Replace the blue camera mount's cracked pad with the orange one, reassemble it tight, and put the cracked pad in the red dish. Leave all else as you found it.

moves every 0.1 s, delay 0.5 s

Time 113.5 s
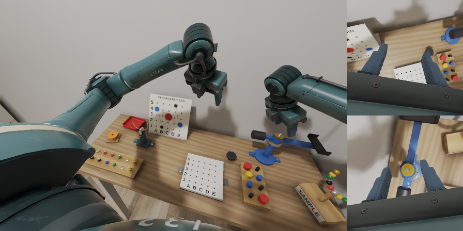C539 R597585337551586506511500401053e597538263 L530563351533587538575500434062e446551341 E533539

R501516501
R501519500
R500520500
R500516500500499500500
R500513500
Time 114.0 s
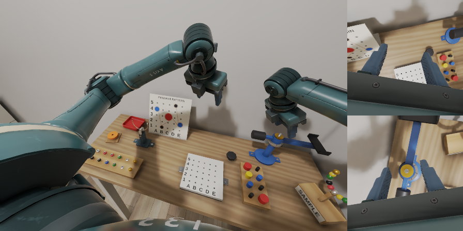C539 R597587336552585506511500401053e597540263 L530563351533587538575500434062e446551341 E533539

R500509500
R500506500
hold
hold
R500500500500500500472
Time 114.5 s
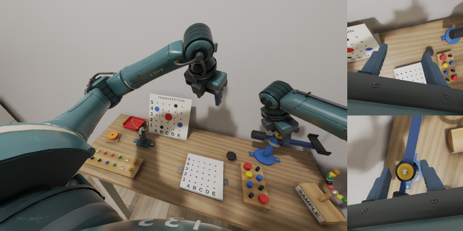C539 R598596336552585506512500401053e597545263 L530563351533587538575500434062e446551341 E533539

hold
hold
hold
hold
hold
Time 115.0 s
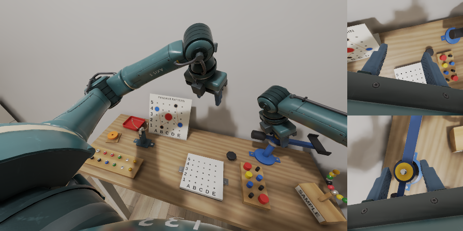C539 R598599336552585506512500401053e597546263 L530563351533587538575500434062e446551341 E533539

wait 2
R500498500
R500496500
R500491500
R500487500
R500484500
R500480500
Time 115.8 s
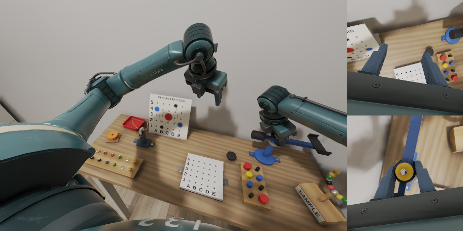C539 R598599336552585506512500401035e597546263 L530563351533587538575500434062e446551341 E533539

R500477500
R499476499e500485500
R497478497e501486499
R494480494e502489498
R490483488e506491494
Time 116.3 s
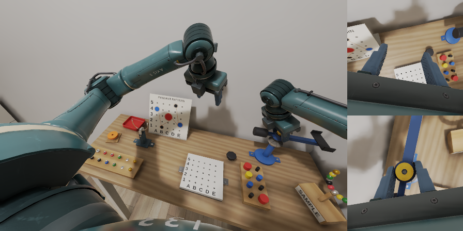C539 R598592336552585506512500401035e597542263 L530563351533587537575500434062e446551341 E533539

R485486482e507492494
R480490476e508488492
R475494471e507481491
R471497467e505472490
R468499464e502469491 L501500500
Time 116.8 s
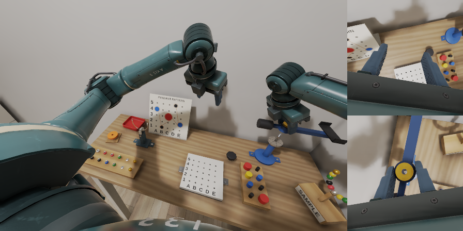C539 R595581334552585506512500401035e599536262 L530563351533587537575500434062e446551341 E533539

R468502463e497467493 L506501498500501500500
R468505463e495473495 L513504497500502500500
R470510465e495486499 L525508495500504500500
R472516467e493489502 L537511493500506500500
R474523470e490495507 L548514491500507500500
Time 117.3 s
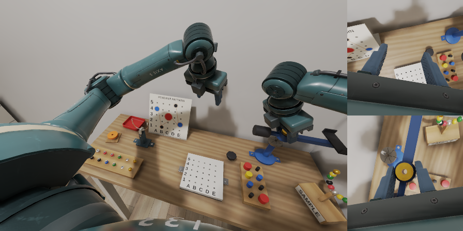C539 R582578318552585507512500401035e602525257 L530563351533587538575500434062e446551341 E533539

R476527473e493505509 L554515489501508499500
R479530475e493512511 L556516489501509499500
R482530479 L557516489500509499500
R485526484 L557516489500509499500
R489521487 L557516488501509499500
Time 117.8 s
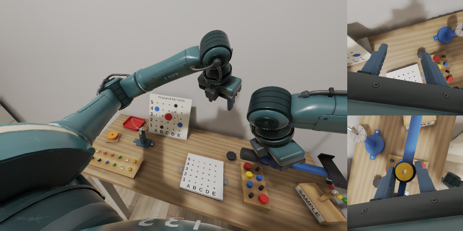C539 R566585300552585506512500401035e598516257 L545568348536587534569500428062e459553341 E533539

R493514491 L556516489501509499500
R495508494 L555516489500509499500
R497503498 L548516491500508499500
L538514492500506499500
L525511495501504499500
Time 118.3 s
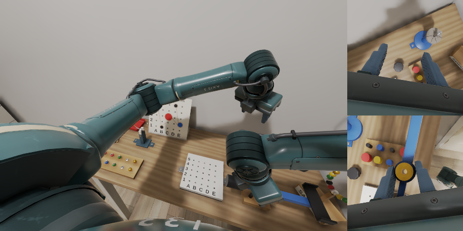C539 R558599289552585506512500401035e595523263 L576577342542586529557500417062e483554335 E533539

L514507498
L506504500
hold
L500500500
hold
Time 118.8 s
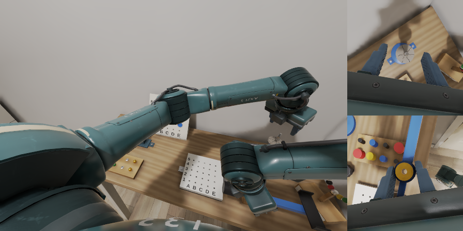C539 R556602288552585506512500401035e594525264 L598585338545586523546500411062e500554325 E533539

L500500500
L500503500
L499507500
L499513500
L498518499
L498522499
L498523499
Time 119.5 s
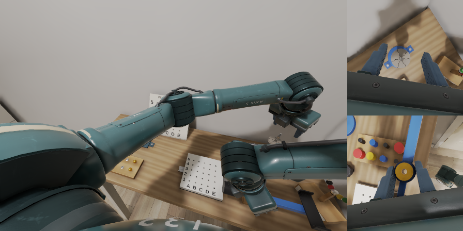C539 R556602288552585506512500401035e594525264 L600586337546586524545500411062e501554324 E533539

L499520499499501500500
L500515499
L500511500500500500500
L499507500
hold
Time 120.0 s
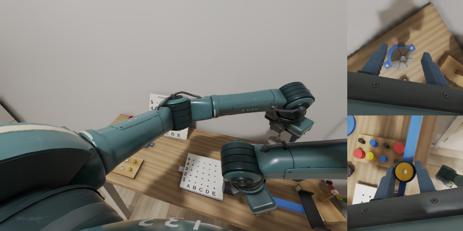C539 R556602288552585506512500401035e594525264 L599594337546586524545500411062e500559324 E533539

L500500500
L500500500500500500475
hold
hold
hold
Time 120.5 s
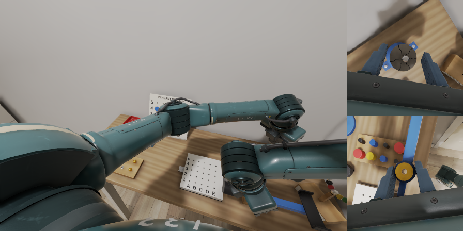C539 R556602288552585506512500401035e594525264 L599601337546586523545500411062e499562323 E533539

hold
hold
hold
hold
L501496499
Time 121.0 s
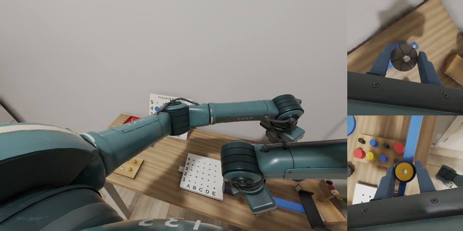C539 R556602288552585506512500401035e594525264 L599601337546586523545500411045e499562323 E533539

L501492499
L500485499
L500479499
L500474499
L500471499
L497472500
L491474501500499500500
L479481506500497500500
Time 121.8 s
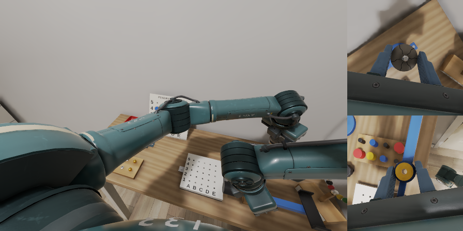C539 R556602288552585506512500401035e594525263 L599596337546586523545500411045e499559324 E533539

L468487508500496500500
L455494510500495500500
L447498511500494500500e456512520
L442501512499494501500
L442503512499493501500
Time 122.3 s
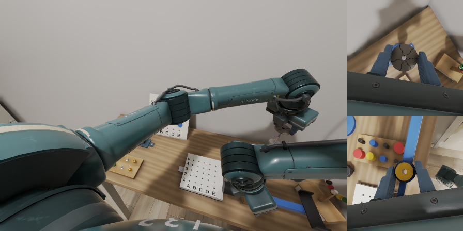C539 R556602288552585506512500401035e594525264 L595582338546586524546500411045e497553328 E533539

L447510512500493501500
L452519510500493500500
L460531508500493500500
L466541507500493501500
L471549507500494501500
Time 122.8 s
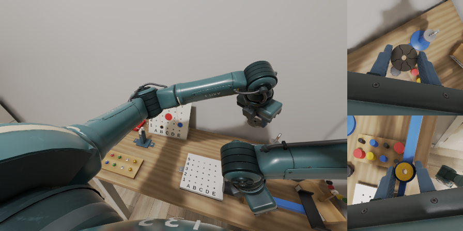C539 R556602288552585506512500401035e594525264 L567580344543586528556499417045e473558337 E533539

L474552506500494500500
L476552505500494500500
L479547504500494500500
L483540503500495500500
L488532502500497500500
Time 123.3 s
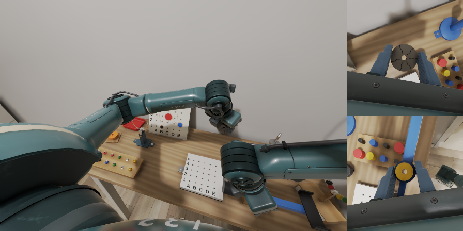C539 R556602288552585506512500401035e594525264 L546598348539586534566500424045e452567337 E533539

L494523501
L498516500
L499509500
L500505500
hold
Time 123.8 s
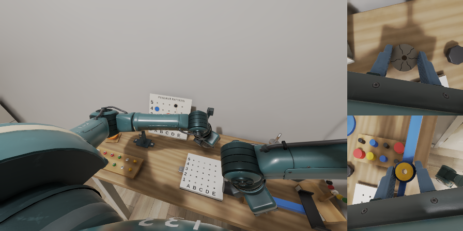C539 R556602288552585506512500401035e594525264 L536621350536586537572500431045e442576332 E533539

hold
R500500500 L500500500
hold
hold
hold
L500500500500500500512
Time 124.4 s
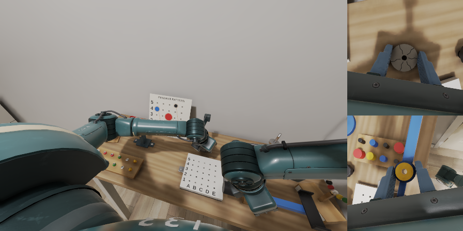C539 R556602288552585506512500401035e594525264 L536626350536586537572500431045e441578331 E533539

hold
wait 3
L500497500
L500492500
L495482500499498500500
L489473499499495500505
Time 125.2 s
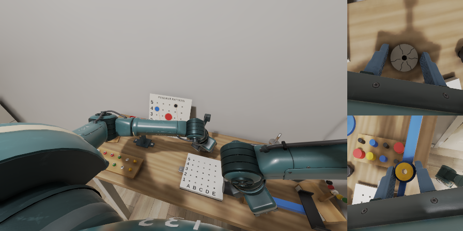C539 R556602288552585506512500401035e594525264 L536626350536586537572500431057e441578331 E533539

L479465497498491501500
L471460495497488501500
L463459494496485502500
L458459494496483502500
L455460494496482502500
L454461493495482502500
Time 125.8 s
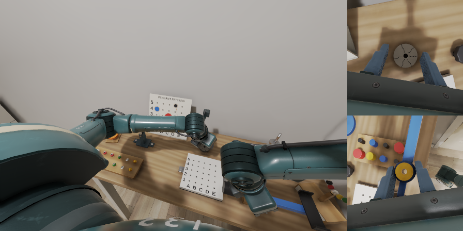C539 R556602288552585506512500401035e594525264 L532617350534586538576499435057e438574333 E533539

L452467494496482502500
L449474496497482502500
L445484499497482502500
L441492502498481502500
L439497506499481502500
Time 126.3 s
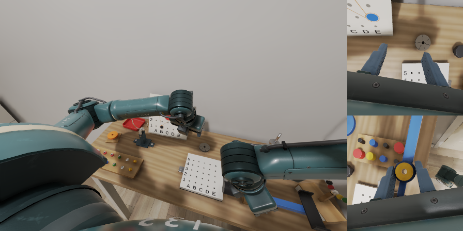C539 R556602288552585506512500401035e594525264 L511595347520590539591497459062e427564333 E533539

L440499509500482502500
L441500514500482502500
L441500517501482502500
L441501519501481502500
L443502518502482502500e478469464
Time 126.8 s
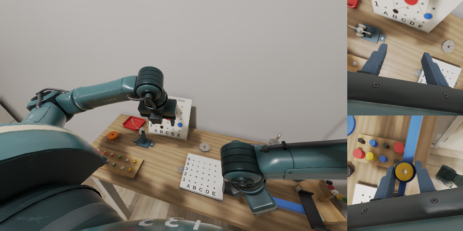C539 R556602288552585506512500401035e594525264 L482585346504592539600499492062e404552323 E533539

L447509518503482502500e486477472
L453517516503482501500e493484481
L461530514503482501500e498493493
L468540512504483502500
L476544510504485502500
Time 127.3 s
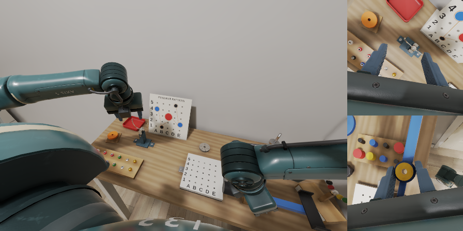C539 R556602288552585506512500401035e594525264 L451586354488591539597501526062e386533303 E533539

L483540508504488502500
L489530505503491501500
L493519503502495500500
L497509501501498500500
L499503500
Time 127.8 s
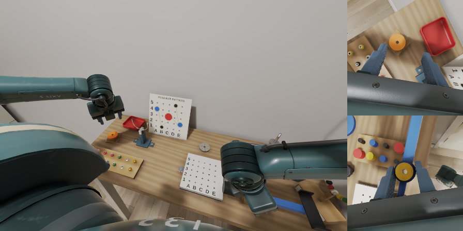C539 R556602288552585506512500401035e594525264 L429600362473588538583501555062e385530300 E533539

hold
hold
L500503500
L500507501
L499512501
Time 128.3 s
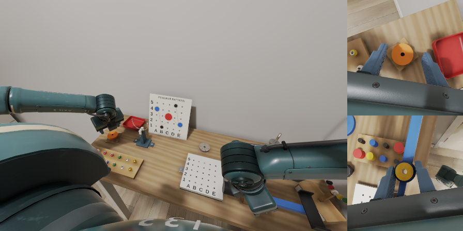C539 R556602288552585506512500401035e594525264 L424612364468587538576500565062e386533303 E533539

L499516501
L499517501
L499515501
L499511500
L499506500
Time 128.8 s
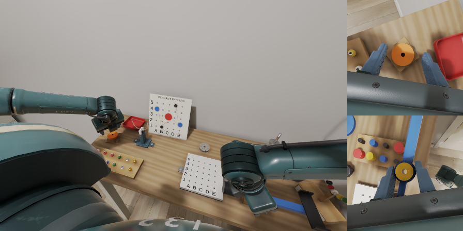C539 R556602288552585506512500401035e594525264 L424615364468587538576500565062e387534304 E533539

L500503500
hold
hold
L500500500500500500475
hold
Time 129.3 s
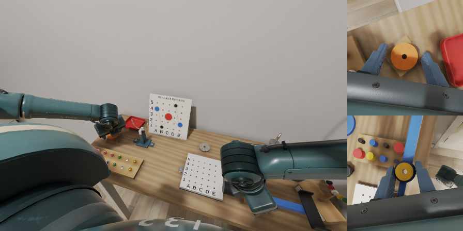C539 R556602288552585506512500401035e594525264 L423622365468587538576500565062e388537306 E533539

hold
hold
hold
hold
hold
